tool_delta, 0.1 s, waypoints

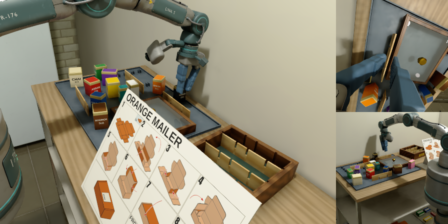R 68 453 928, -12 99 -9, -83 -15 -53, 16. Base. Camera 565, 2 51 86, 100 -4 0

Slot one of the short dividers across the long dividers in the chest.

R488498510500499500500 B500499500
